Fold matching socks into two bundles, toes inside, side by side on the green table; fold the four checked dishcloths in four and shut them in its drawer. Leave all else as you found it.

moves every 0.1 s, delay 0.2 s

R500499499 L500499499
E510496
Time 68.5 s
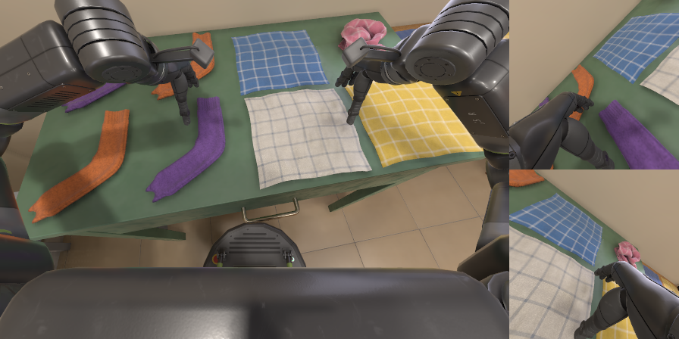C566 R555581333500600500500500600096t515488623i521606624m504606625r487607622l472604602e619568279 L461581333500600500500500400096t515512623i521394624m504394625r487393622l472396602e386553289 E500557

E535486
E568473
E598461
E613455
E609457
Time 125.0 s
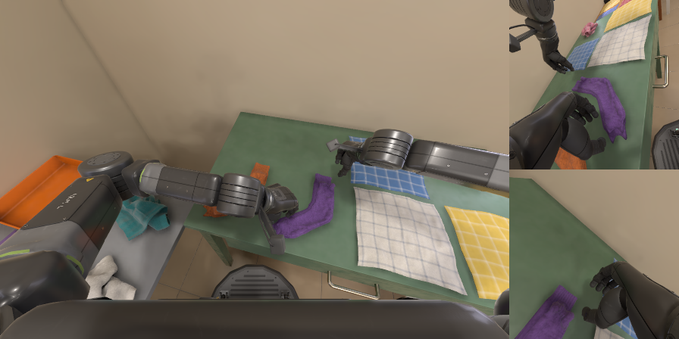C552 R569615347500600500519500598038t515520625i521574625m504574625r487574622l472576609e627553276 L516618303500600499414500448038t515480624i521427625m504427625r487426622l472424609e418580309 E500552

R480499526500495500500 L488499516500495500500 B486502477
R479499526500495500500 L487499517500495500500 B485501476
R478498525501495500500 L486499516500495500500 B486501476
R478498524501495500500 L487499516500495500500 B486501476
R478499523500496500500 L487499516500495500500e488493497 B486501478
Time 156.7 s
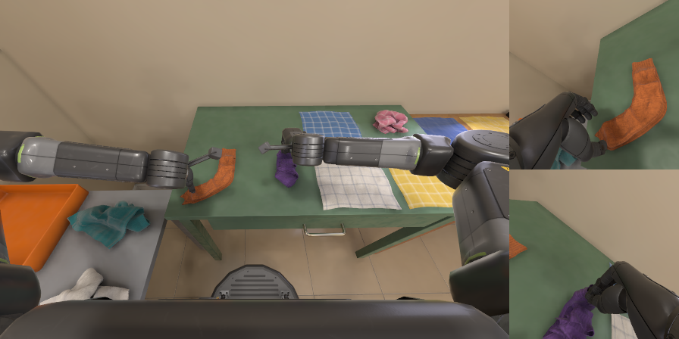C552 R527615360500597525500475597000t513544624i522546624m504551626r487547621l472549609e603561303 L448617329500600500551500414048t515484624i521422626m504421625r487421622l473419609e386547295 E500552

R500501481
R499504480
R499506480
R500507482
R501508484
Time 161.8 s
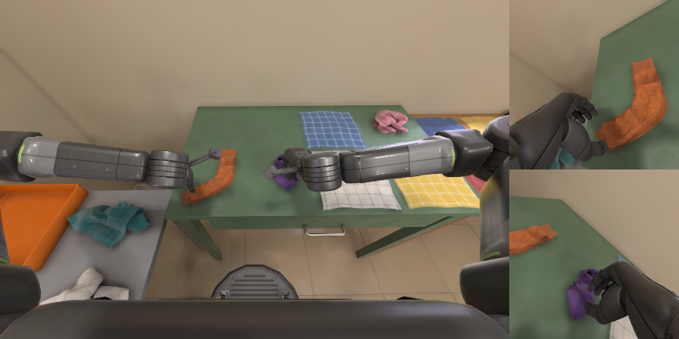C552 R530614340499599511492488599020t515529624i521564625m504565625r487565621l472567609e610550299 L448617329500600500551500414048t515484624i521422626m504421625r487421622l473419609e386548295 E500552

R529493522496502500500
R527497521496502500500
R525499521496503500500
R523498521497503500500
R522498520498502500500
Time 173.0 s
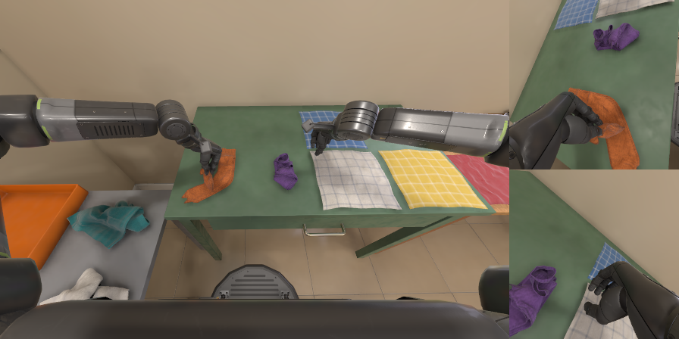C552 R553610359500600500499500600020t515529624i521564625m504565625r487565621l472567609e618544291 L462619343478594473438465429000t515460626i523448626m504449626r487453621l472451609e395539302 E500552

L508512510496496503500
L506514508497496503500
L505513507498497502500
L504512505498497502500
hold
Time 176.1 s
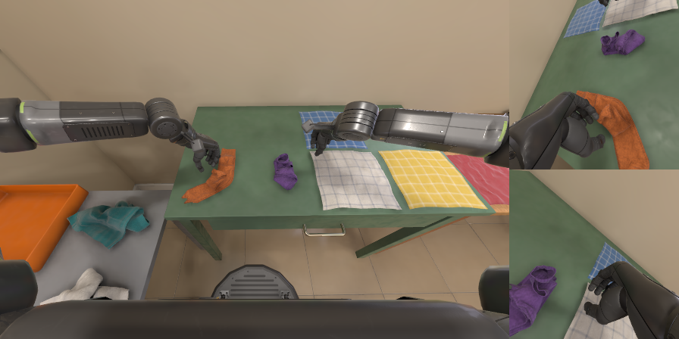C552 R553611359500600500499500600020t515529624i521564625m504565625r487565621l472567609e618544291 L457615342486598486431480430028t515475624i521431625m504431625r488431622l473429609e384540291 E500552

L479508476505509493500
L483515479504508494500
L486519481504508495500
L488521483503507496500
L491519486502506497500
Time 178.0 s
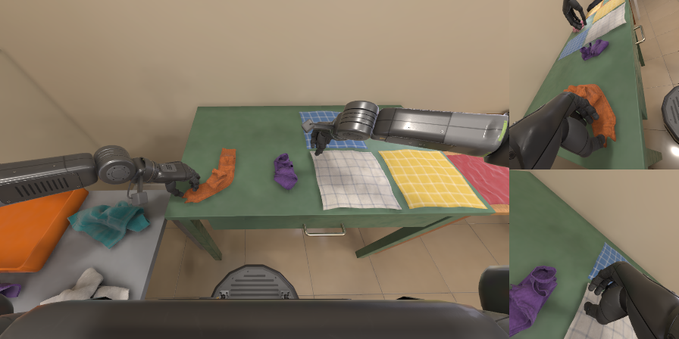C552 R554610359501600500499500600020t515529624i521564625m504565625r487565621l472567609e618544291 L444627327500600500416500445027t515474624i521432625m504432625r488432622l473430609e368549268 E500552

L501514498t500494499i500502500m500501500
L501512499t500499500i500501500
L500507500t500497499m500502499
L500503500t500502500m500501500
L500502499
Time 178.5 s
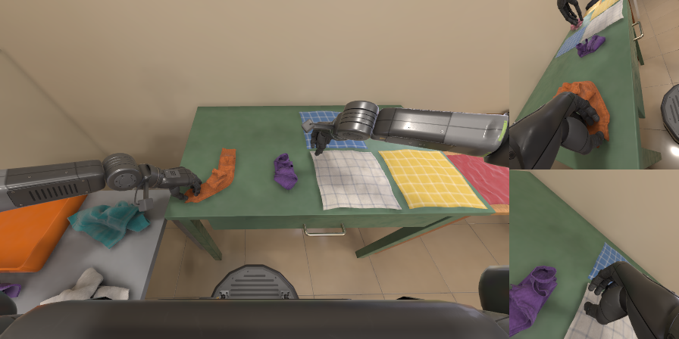C552 R554610359501600500499500600020t515529624i521564625m504565625r487565621l472567609e618544291 L445633326500600500416500445018t515469624i521436625m504436625r488435621l473433609e369551270 E500552

L500502499m500499500r500501500l500502500
Lt500496500i500501500m501500500r500506500l500505500
Lt500492498i500503499m500501499
Lt500492498m500501500
Ll500502500
Lt500499500
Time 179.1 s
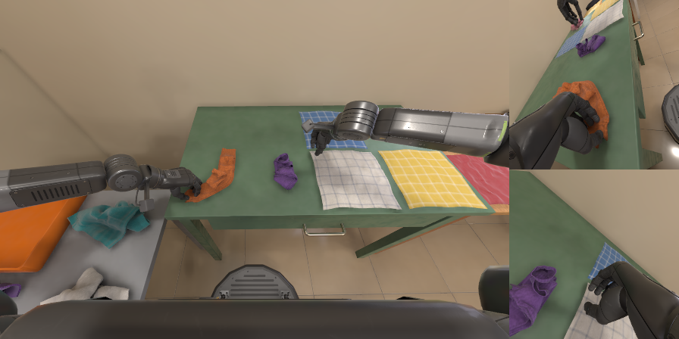C552 R553610359501600500499500600020t515529624i521564625m504565625r487565621l472567609e618544291 L445634326500600500417500445011t515464622i521439624m504437624r488440621l473438609e369551271 E500552

Lt500502501i500500501
Lt500500501i500501500m500501500
L500501499t501490497i500506499m500503500r500501500l500501500
Lt502479491i500511496m500507498r500502500
L501502500t503479490i499512496m500507498l500502500
L502501500t502484493r500502500l500502500
L502501500t502489495i499509497m500504499r500502500l500502500
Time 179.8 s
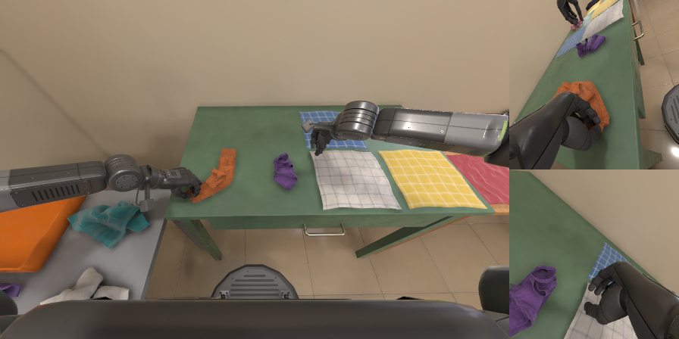C552 R554610359501600500499500600020t515529624i521564625m504565625r487565621l472567609e618544291 L445634327500600500417500445000t516451618i521444623m504443623r488442621l473440609e369552271 E500552

Li500510497l500502500
L502501501t503489495i500511496m500503499r500502500l500502500
Li500511496r500502500l500502500
Li499511496m500503499
Lt503488494m500504499r500502500l500501500
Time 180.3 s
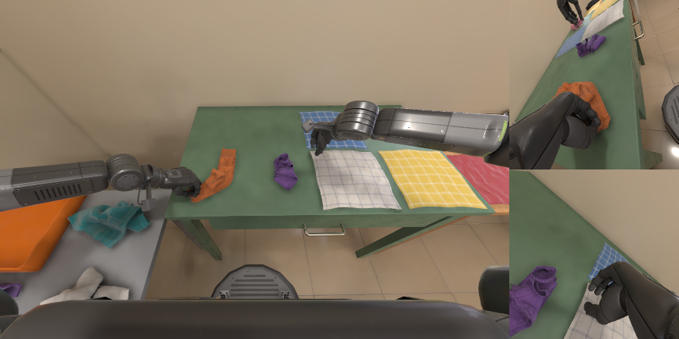C552 R554610359501600500499500600020t515529624i521564625m504565625r487565621l472567609e618544291 L446634327500600500417500445000t515450618i521445623m504446623r488445621l473443609e370552272 E500552

Li499511496l500501500
Lt504487494i499512496l500501500
L500502500l500501500
Lm501504499r500501500l500501500
Lt504486493i499512495l500502500
Lt504485493r500502500
Lm500504498
L500500499
L501495500i499513495
L502490501499500501500m501505498
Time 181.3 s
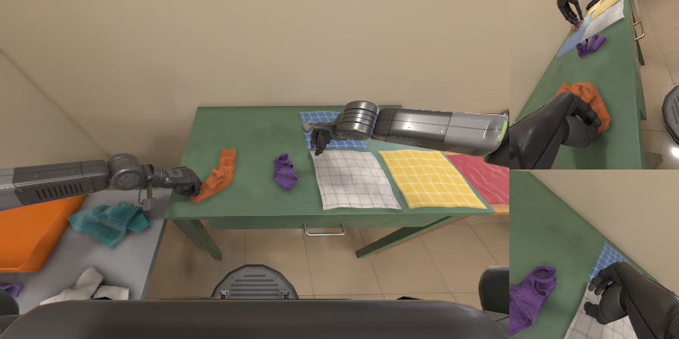C552 R554610359501600500499500600020t515529624i521564625m504565625r487565621l472567609e618544291 L446634327500600500417500445000t514450619i521446624m504447623r488449621l473447609e370552272 E500552

L503486501l500501500
L504485501499499502500t504485493
L505484502499499502500r500501500
L505486503499499502500t500507505i500504501m499502502r500504500l500504500
Li500504500r499500500l499500500
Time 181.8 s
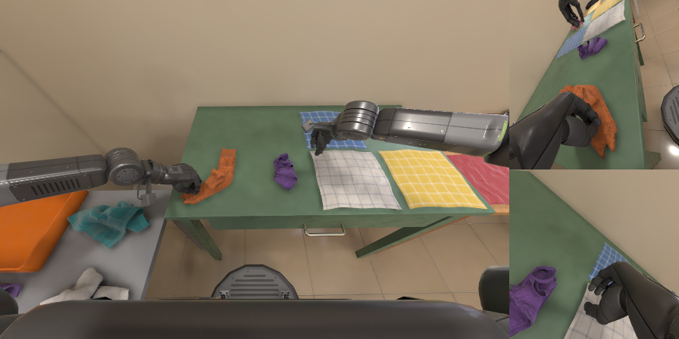C552 R554610359501600500499500600020t515529624i521564625m504565625r487565621l472567609e618544291 L447629328498600499417498444000t515449620i521445625m505447624r488449621l473447609e370550273 E500552

Lt501506502m499500500r500499500l500499500
Lt502491497i499510496m501504498
L500499499t502490497m501504498
Lt501495498i499507498m500502499r500499500l500499500
L499500498t501504500i499500499m500496500r499493501l499493501
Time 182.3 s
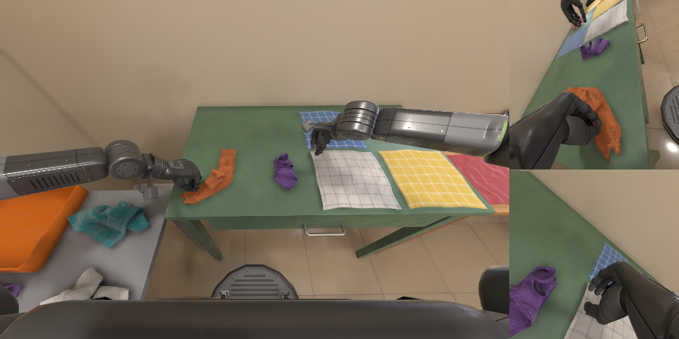C552 R554610359501600500499500600020t515529624i521564625m504565625r487565621l472567609e618544291 L448626328497600498417496444000t514453623i522446626m504448625r488449621l473447609e371549273 E500552

L498501497t501516501i500489500m500488500r499487501l498487501
L498501496t501519501i501485500m500484501r500485500l499486500
L498501496t500519501i500485500m500489500r501490499l501488499
L498501497m500492500r500492500
L499501497t500505500i499497499r500495500l501495500
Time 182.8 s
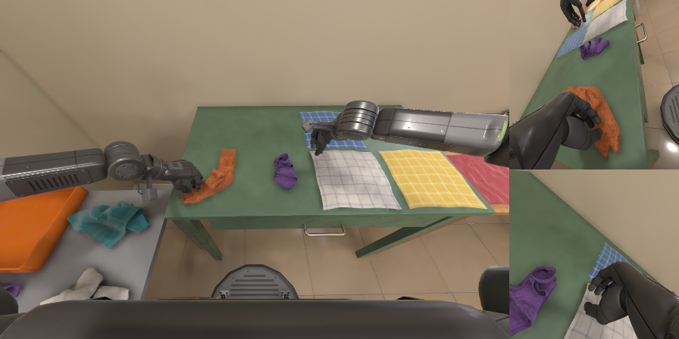C552 R554610359501600500499500600020t515529624i521564625m504565625r487565621l472567609e618544291 L447627328497600498417496444019t515469624i522435626m504435626r487435622l471434610e370549272 E500552

L499500497
hold
hold
hold
hold
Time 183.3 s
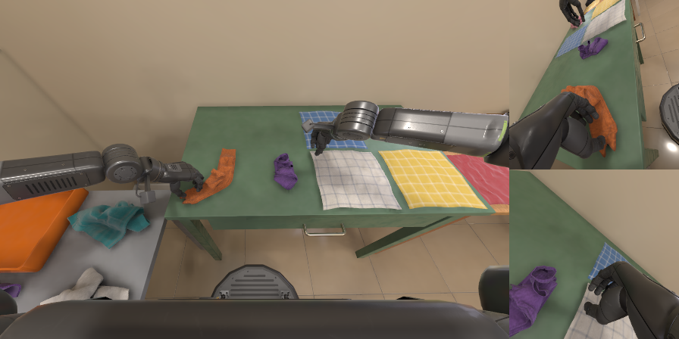C552 R554610359501600500499500600020t515529624i521564625m504565625r487565621l472567609e618544291 L447627327497600498417496444032t515477624i521430625m504430626r487429622l473427610e370550271 E500552

L500502499
L500508500
L500513500
L501515499
L500513499
L500509499
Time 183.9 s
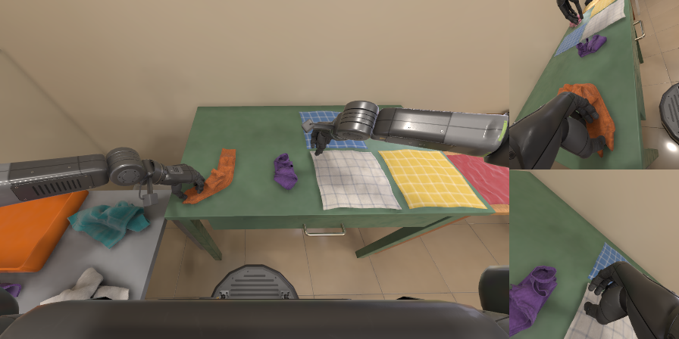C552 R554610359501600500499500600020t515529624i521564625m504565625r487565621l472567609e618544291 L447632327497600498417496444032t515477624i521430625m504430626r487429622l473427610e370551273 E500552

L500504499
Li500499501
L499503499m500498501
L499502499
Li500498501
hold
Li500497501m500497501
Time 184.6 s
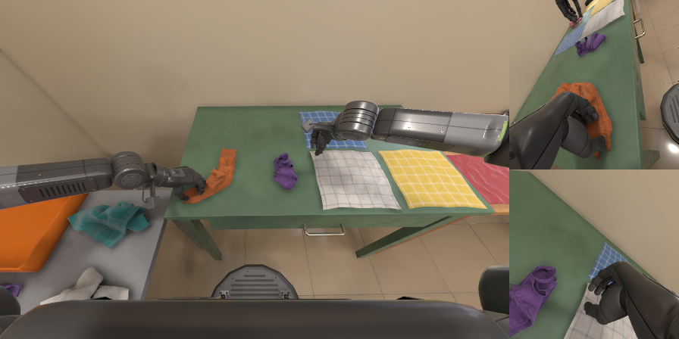C552 R553610359501600500499500600020t515529624i521564625m504565625r487565621l472567609e618544291 L447633327498600499417497444031t515477624i521431626m504430625r487429622l473427610e371552273 E500552

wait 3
Lt500498500i500502500m500501500r500502500l500501500
L500502499t500495500i500505500m500504500r500505500l500504500
Li500506500m500505500
L500502499t500496500i500506500m500505500r500505500l500505500
L500502499t500496500i500506500m500505500r500505500l500505500
L500501500t500496500i500506500m500505500r500505500l500505500
L500502500t500496500i500506500m500505500r500505500l500506500
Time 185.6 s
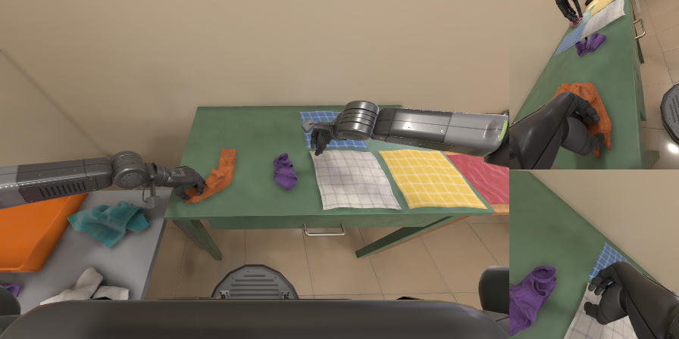C552 R553610359500600500499500600020t515529624i521564625m504565625r487565621l472567609e618544291 L447633327498600498417497444020t515471624i521437626m504435625r487435622l473432610e371552274 E500552

Lt500496500i500506499m500505500r500505500l500506500
L501502499t500496500i500506499m500505500r500505500l500506500
Lt500496500i500506500m500505500r500505500l500506500
L501501499t500496500m500504500r500505500l500506500
Lt500495500i500505500m500504500r500505500l500506500
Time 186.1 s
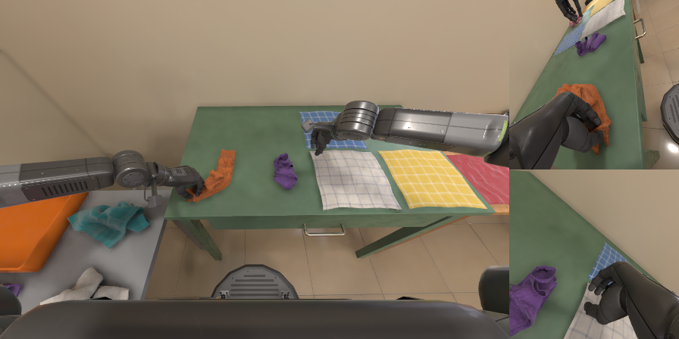C552 R553610359501600500499500600020t515529624i521564625m504565625r487565621l472567609e618544291 L448633328497600498417497444006t515466624i521446625m504444625r487443622l473441610e371552275 E500552

L501502499t500495500i500506499m500504500r500505500l500506499
L500502499t500494500m500504501r500505500l500505499
Lt500497499m500505500r500505500
Lt500492498m500501500
Lt501480493i499510496m500503498
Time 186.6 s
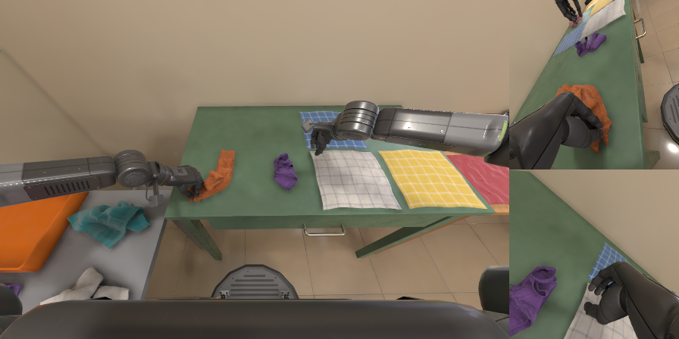C552 R553610359501600500499500600020t515529624i521564625m504565625r487565621l472567609e618544291 L448633328497600498417497444000t515464626i521450625m504450626r487451622l473450609e372552275 E500552

Lt503469487i498515493m501505496
Lt504465484i497518492m501507496
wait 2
L500497500
L501492500
L502488500499499501500
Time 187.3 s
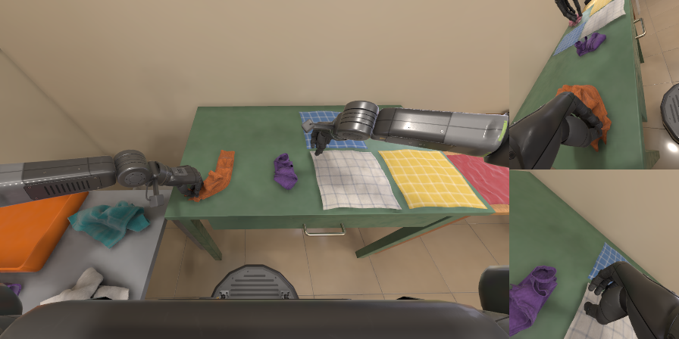C552 R554610359501600500499500600020t515529624i521564625m504565625r487565621l472567609e618544291 L448633328497600498417496444000t515461625i522451625m505451625r487453622l473451609e372552275 E500552

L502486500
L503485502499498502500
L504485503499498502500
L506484504498498503500
L508484505497498505500
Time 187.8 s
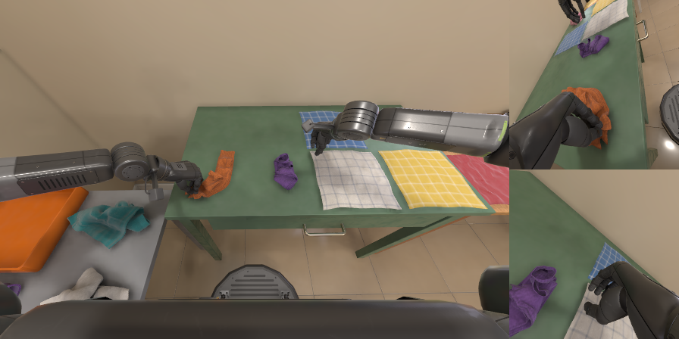C552 R554610359501600500499500600020t515529624i521564625m504565625r487565621l472567609e618544291 L449627329495600496419493442000t514461625i522451625m505450625r487454622l473451609e372550276 E500552

L510485507495498506500
L512486509495497507500
L513489510494497507500
L513493510494497507500
L514497511495497508500
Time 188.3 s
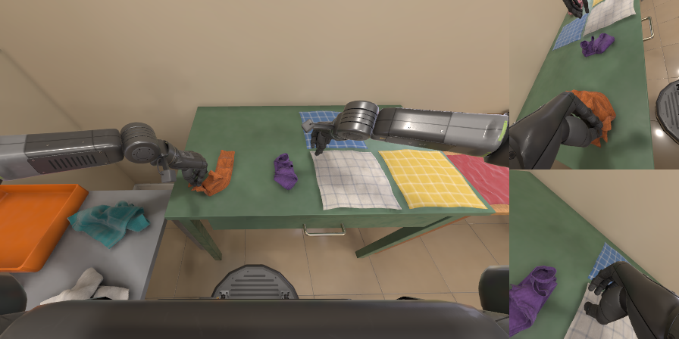C552 R554610359501600500499500600020t515529624i521564625m504565625r487565621l472567609e618544291 L454620332485598488423481440000t514461625i522451625m505450625r487454622l473451609e378545286 E500552

L514499512495496508500e527490529
L515499512494496507500
L514499512494496506500
L513500511495496506500
L511502511496496506500
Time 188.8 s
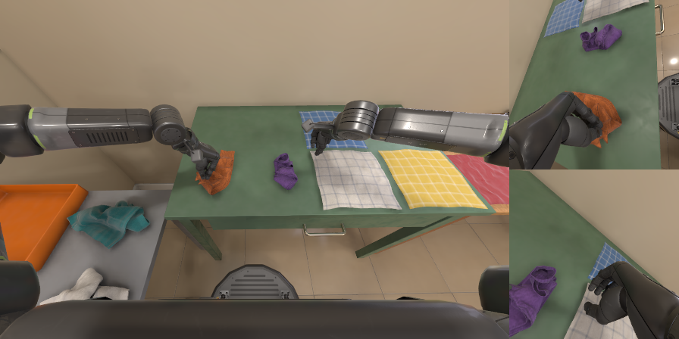C552 R553610359501600500499500600020t515529624i521564625m504565625r487565621l472567609e618544291 L461619338474594476430465438000t514461625i522451625m505450625r487454622l473451609e391541299 E500552

L510505509496497505500
L509507508496497504500
L508509508496498504500
L507510507497498503500
L506509506498498503500
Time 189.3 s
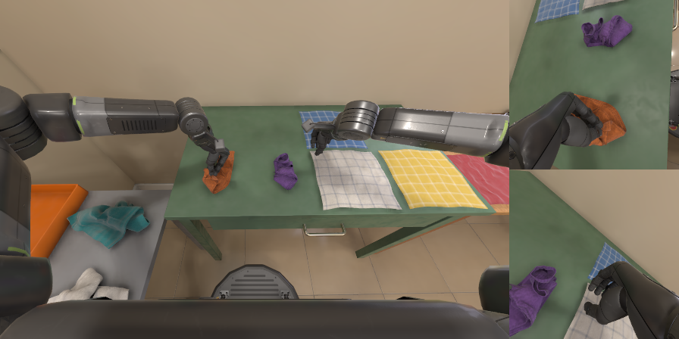C552 R553610359500600500499500600020t515529624i521564625m504565625r487565621l472567609e618544291 L466622343467589467437454437000t514461625i522451625m505450625r487454622l473451609e402542307 E500552

L505508505498498502500
L503505502
L501502500
hold
hold
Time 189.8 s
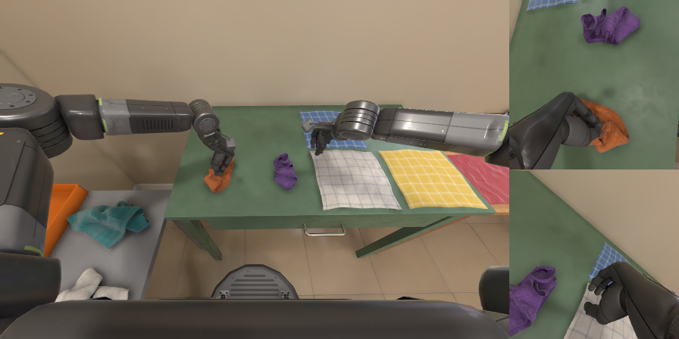C552 R553610359500600500499500600020t515529624i521564625m504565625r487565621l472567609e618544290 L468626345466587464440450437000t514461625i522451625m505450625r487454622l473451609e406545310 E500552

hold
hold
L498499500
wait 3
L503501500500501501500
L507503501
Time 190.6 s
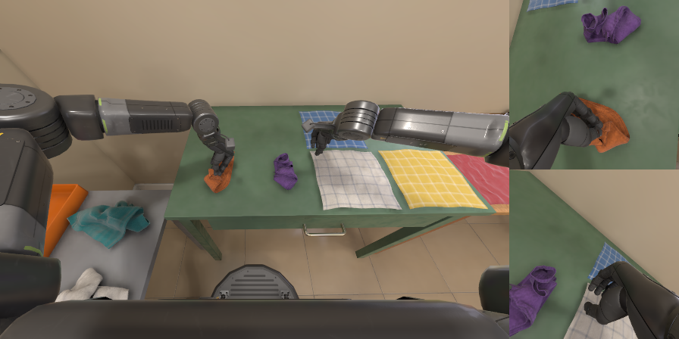C552 R553610359500600500499500600020t515529624i521564625m504565625r487565621l472567609e618544291 L468626345466587464440450437000t514461625i522451625m505450625r487454622l473451609e406545310 E500552

L509504502500502500500
L508504502500502500500
hold
hold
L499499499
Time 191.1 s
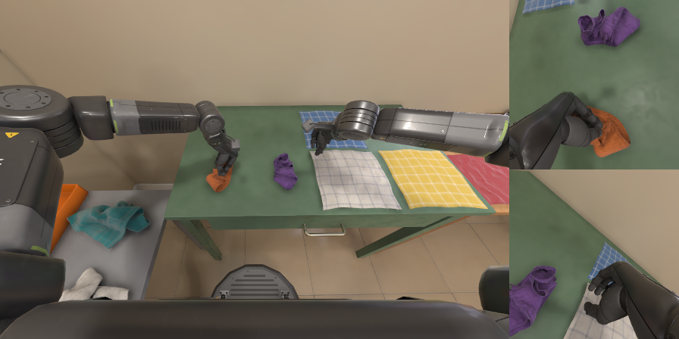C552 R553610359500600500499500600020t515529624i521564625m504565625r487565621l472567609e618544290 L471628347464586464439449439000t514461625i522451625m505450625r487454622l473451609e410546311 E500552

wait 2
L501500501t504471486i497515493m500506496r500498500l500499501
L502501503501501500500t502485493i498504497m499499498r500493500l499494501
L504501505t501502499i499491501m499491500r500487500l499488501
L504500505t501509500i499488501m500489501r500490500l500487500
L504500505500500499500t502511501i500487500m500489501r500493500l500490500
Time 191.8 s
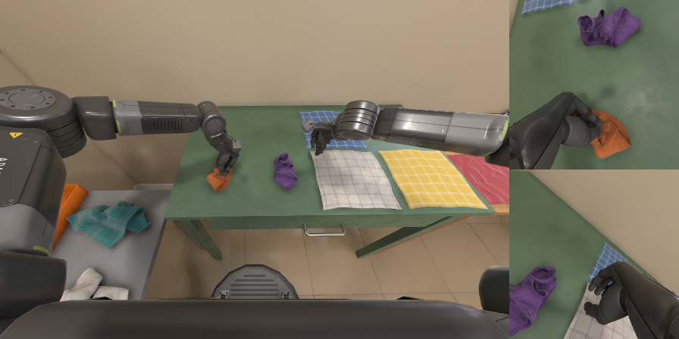C552 R553610359500600500499500600020t515529624i521564625m504565625r487565621l472567609e618544291 L472629348464587465438450439000t514459624i521449626m504448624r487449622l472448610e411547312 E500552

L503499506i500493499m500495500r500495500l501495499
L504499506501500499500t500503500i500498499r500496500
L504498506501500499500i500501500m500501500
L504498506501500499500t500499500e506497502
L503497506501500499500e504497501
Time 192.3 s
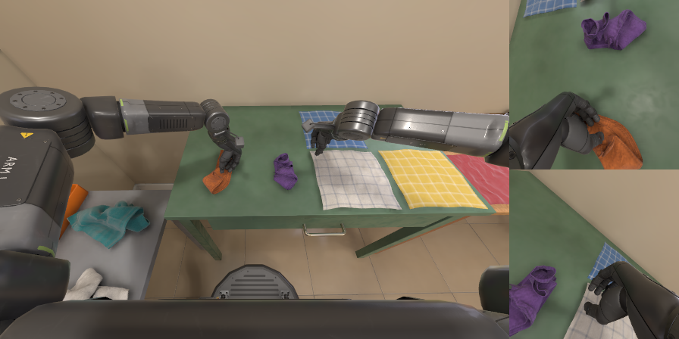C552 R553610359500600500499500600020t515529624i521564625m504565625r487565621l472567609e618544290 L474629351465587466438451439017t515469624i521437625m504437625r487437622l473435609e414548313 E500552

L502497506502500499500
L502497504
L501498502501500499500
hold
hold
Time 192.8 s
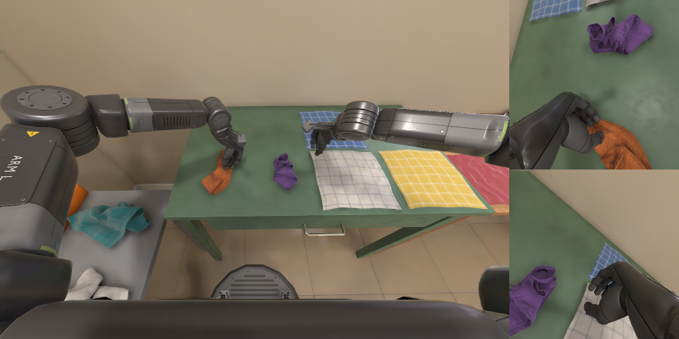C552 R553611359500600500499500600020t515529624i521564625m504565625r487565621l472567609e618544291 L476628354466588467437453438016t515469624i521437625m504438625r487437622l473435609e415547314 E500552

hold
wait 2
L499488501503500497500t500506500i500495500m500494500r500494500l500494500
L498478502506499494500t500511500i500489500m500489500r500491500l500489500
L496474501507498492500t500516500i500485500m500484500r500486500l500485500
L494476498507498492500i500488500l500489500
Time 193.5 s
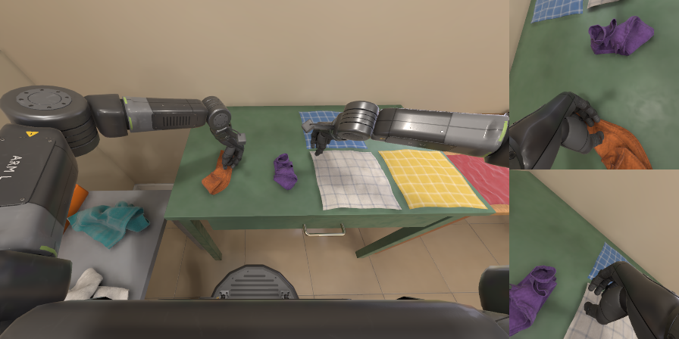C552 R553611359500600500499500600020t515529624i521564625m504565625r487565621l472567609e617544290 L476625355469590470436457437022t515471624i521435625m504434625r487434622l473432609e412546312 E500552

L488479495508498492500r500492500
L481481490509498491500e465491479
L473485484509497491500
L467486478509497492500
L465489475508498493500
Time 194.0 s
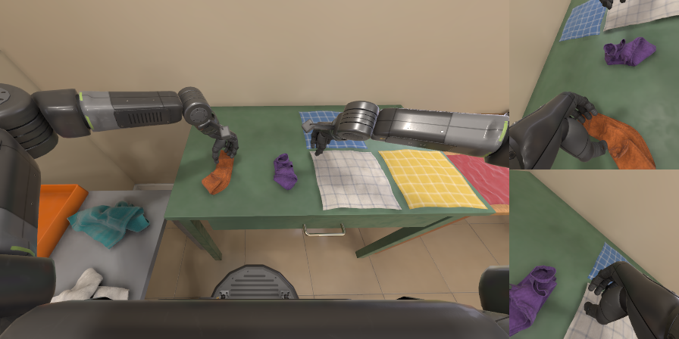C552 R553611359500600500499500600020t515529624i521564625m504565625r487565621l472567609e618544290 L471615353483597483433476430050t515485624i521421625m504421625r487420622l473419609e395541302 E500552

L467492473507499493500
L472497474505499494500
L476500475504499496500
L479502476504500497500
L482503477503500497500
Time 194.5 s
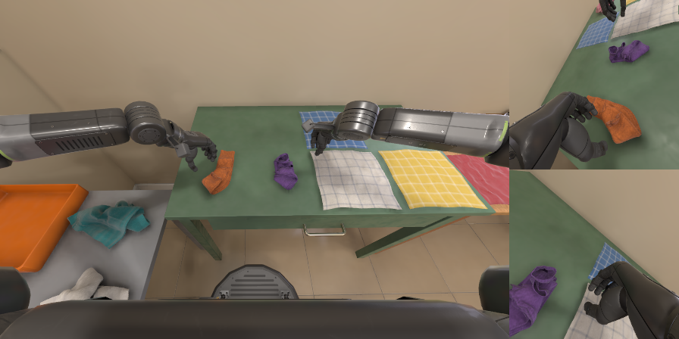C552 R554610359500600500499500600020t515529624i521564625m504565625r487565621l472567609e618544291 L456611342496600495434494425050t515486624i521421625m504421625r487420622l473419609e376544282 E500552

L485505478502500498500
L488505480502500498500
L493503487
hold
hold
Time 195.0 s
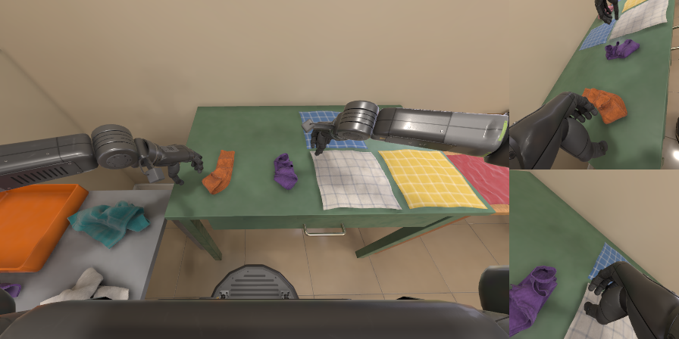C552 R554610359501600500499500600020t515529624i521564625m504565625r487565621l472567609e618544291 L447614331500600501434501425050t515486624i521421625m504421625r487420622l473419609e369547269 E500552

hold
L500499500
L500499501t500496500i500503500m500503500r500503500l500503500
L504499508500497500500t500491500i500509500m500508500r500509500l500509500e505495511
L510499516500493500500t500488500i500512500m500512500r500512500l500512500
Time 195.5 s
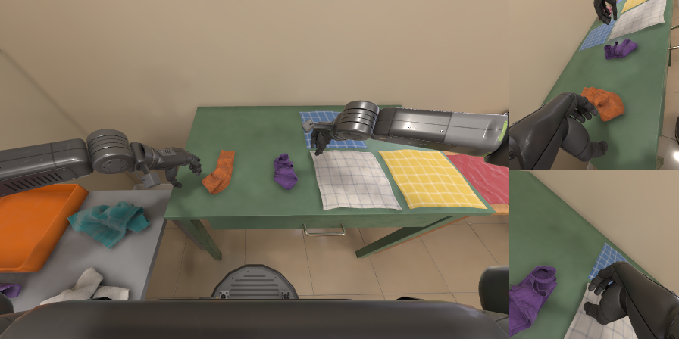C552 R554610359501600500499500600020t515529624i521564625m504565625r487565621l472567609e618544291 L447614331500600500434500425049t515485624i521421625m504421625r487421622l473419609e369547269 E500552

L513499523500490500500t500496500i500502500m500501500r500506500l500505500
L515499526500489500500t501487497i500506498m500503499r500505500l500504500
L515499527500489500500t500498500i500504500m500504500
L516499528500488500500t500496499i500504500m500503500
L517499528500487501500t501488497i499508499m500505499
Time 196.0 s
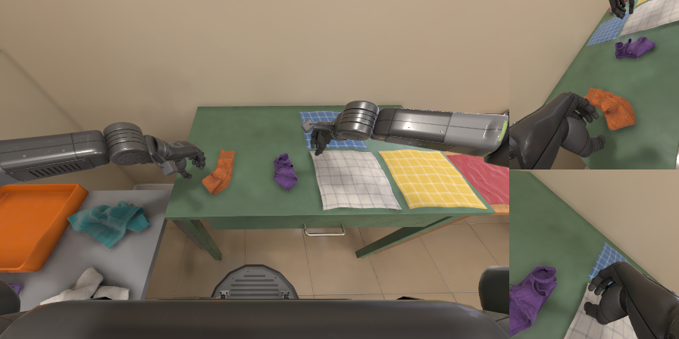C552 R554611359501600500499500600020t515529624i521564625m504565625r487565621l472567609e618544291 L453614341500600500445500417026t516471623i521432625m504429625r487432622l473430609e375546281 E500552

L518498528501486501500t499501500i500501500m500501500
L517499527501487500500t500495499i500504499m500503499
L517499527500487500500t499508502i500496501m500500501e526500527
L516500526500486500500e526500525
L516502525501486500500e526501523
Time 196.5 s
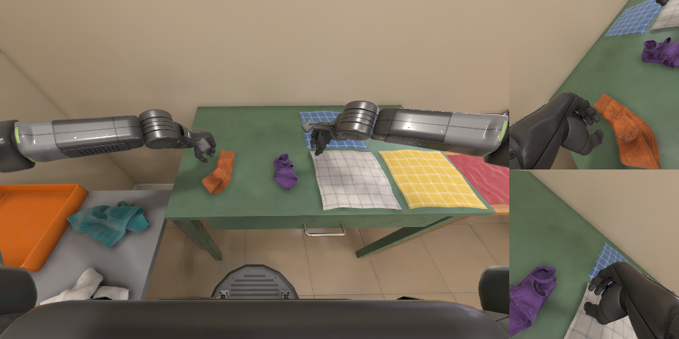C552 R553611359501600500499500600020t515529624i521564625m504565625r487565621l472567609e618544291 L461614356500600500465500406015t516467623i521437624m504434624r487433622l473431609e387547295 E500552

L515507523501487500500
L514514521501488500500
L513519518500489500500
L512521516500489500500
L511520514501490500500
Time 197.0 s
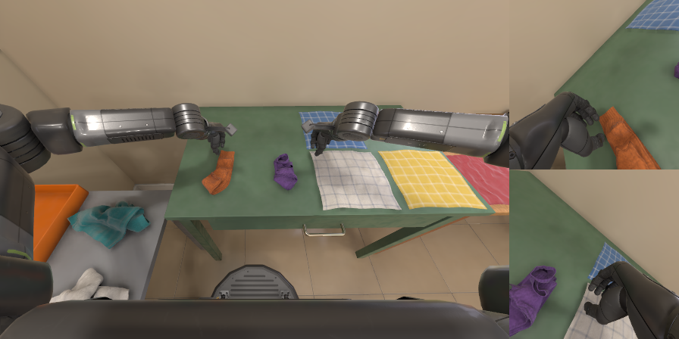C552 R553611359500600500499500600020t515529624i521564625m504565625r487565621l472567609e618544291 L469619368500600500487500401023t515472624i521434625m504434626r487433622l473431609e400551306 E500552

L509518511501492500500
L505511506
L501503501500498500500
L499499499
hold
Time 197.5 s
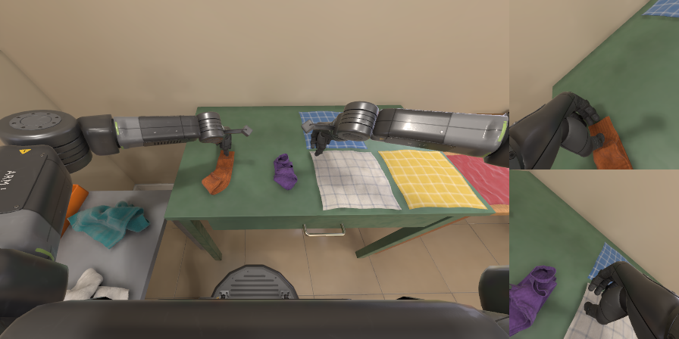C552 R553611359500600500499500600020t515529624i521564625m504565625r487565621l472567609e617544290 L473627374500600500500500400024t515472624i521434625m504434626r487433622l473431609e407556310 E500552

hold
L498503499
L496509500
L496514500
L497514500
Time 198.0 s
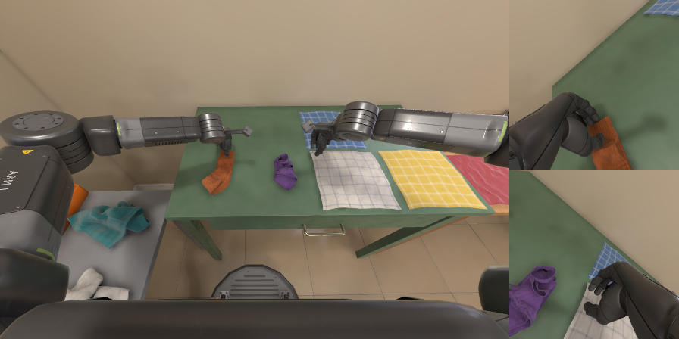C552 R553611359500600500499500600020t515529624i521564625m504565625r487565621l472567609e618544291 L473629374500600499501499400024t515472624i521434625m504434626r487433622l473431609e407557310 E500552

L499511499
L500507499
L500503499
hold
Li501500500
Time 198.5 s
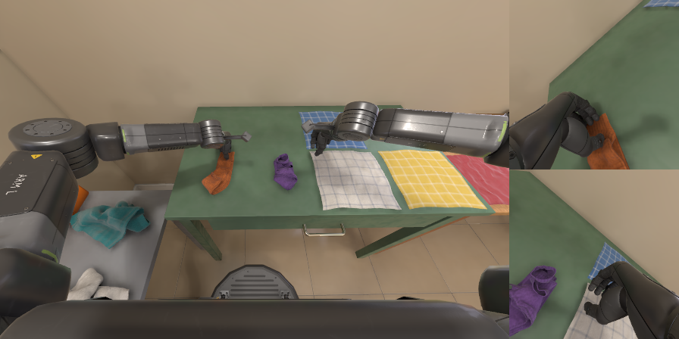C552 R553611359500600500499500600020t515529624i521564625m504565625r487565621l472567609e618544291 L472633375500600500501500400024t515473624i521434625m504434625r487433622l473431609e408560310 E500552

Lt501500501m500499500
L499502499
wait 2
Lt501496500i500502500m500503500r500503500l500503500
L499502498t501494500i500505500m500505500r500506500l500505500
L499502497t501494500m500505500
L499502497t501493500i500505500m500505500r500506500l500505500
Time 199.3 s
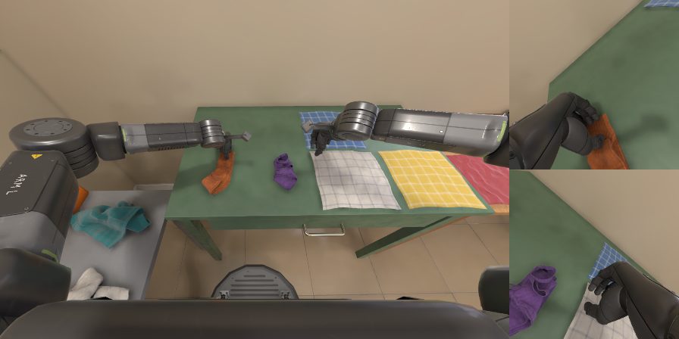C552 R553611359500600500499500600020t515529624i521564625m504565625r487565621l472567609e617544291 L472633375500600499501499400022t514472625i521435625m504435625r487435622l473433609e408560310 E500552

L499502497t501493499i500505500m500505500r500506500l500505500
L499502497t501493499i500505500m500505500r500506500l500505500
L498502496t501493500i500505500m500505500r500506500l500505500
Lt500495500i500505500m500505500r500506500l500505500
L499501496t500495500i499506500m500506500r500506500l500505500
